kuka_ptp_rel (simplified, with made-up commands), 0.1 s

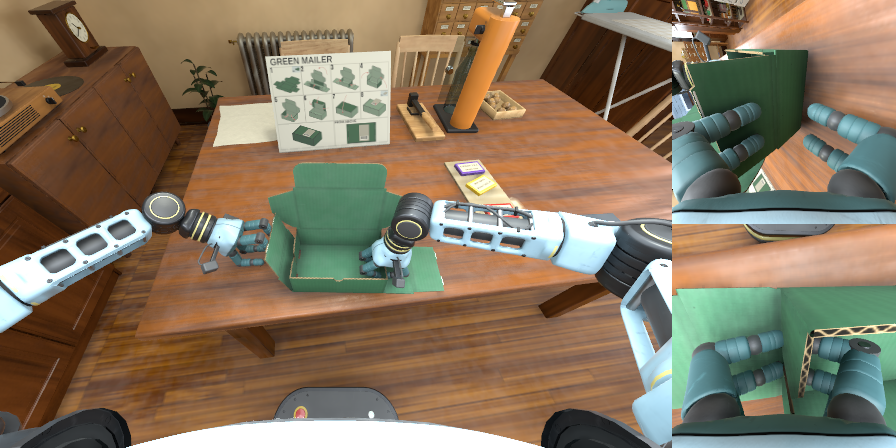R joints 73 43 -95 109 75 -70 -23, 416 -107 -5, 0 14 -99, 0 99 14, 0, tips 19 -6 107, 19 8 108, -19 7 108, -19 -7 107. L joints 43 66 -60 104 123 -57 -77, 428 148 74, -2 -82 -58, 1 58 -82, 41, tips 19 29 113, 19 -28 113, -19 -28 113, -19 28 113. Torso joints 624. Base. Head 0 52. Camera 127 1 558, 62 0 -79, 0 -100 0

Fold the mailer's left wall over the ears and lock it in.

R: PTP_REL {A1 0.02, A2 0.09, A3 -0.01, A4 0.30, A5 -0.09, A6 -0.05, A7 0.22}
R: SET_middle({middle_x 0.0, middle_y -0.3, middle_z -0.9})
L: PTP_REL {A1 0.11, A2 -0.87, A3 -0.65, A4 0.28, A5 -0.96, A6 0.94, A7 0.80}
L: GRIP(41.4)
